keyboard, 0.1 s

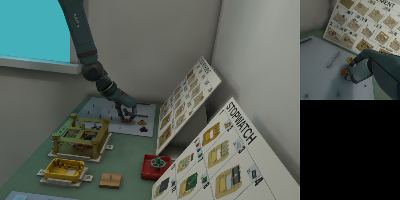R -51 407 924, 5 94 33, 99 0 -15, 7, tips 15 31 124, 15 63 126, 6 43 74. Base. Camera 1230, 3 33 94, 100 -10 0

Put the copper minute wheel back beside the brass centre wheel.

> x5 thumb -1 5 0 index 1 -6 0
